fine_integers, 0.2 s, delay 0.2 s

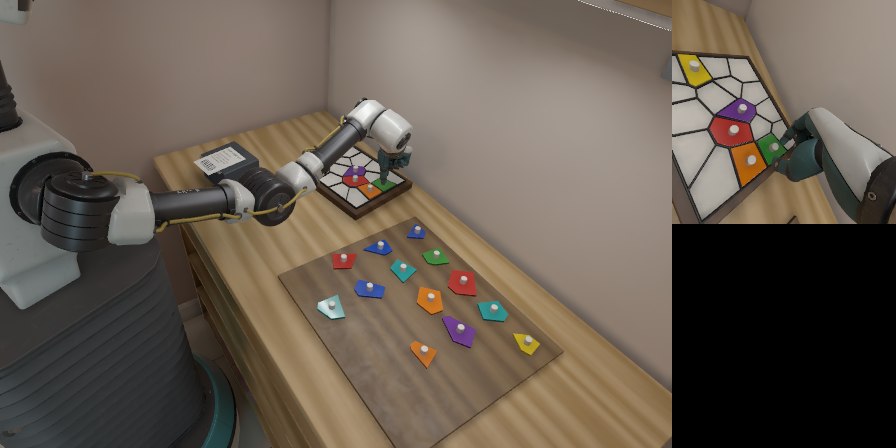R 732 -305 67, 0 0 -100, 93 37 0, 11, tips 15 28 124, 16 65 126, 6 43 73, -10 40 65, -21 39 59. Base. Camera -116 -778 772, 59 44 -68, 63 -78 4
73187,-30450,6733,17640,25987,-22,1095,1516,2847,12446,1569,6548,12577,610,4336,7251,-1018,3978,6509,-2116,3893,5929,0,0,0

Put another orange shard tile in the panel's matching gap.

65218,-37996,7525,15846,27186,-53,1130,1528,2819,12448,1481,6558,12575,657,4337,7316,-1017,4070,6582,-2080,3896,5953,5,7,-1
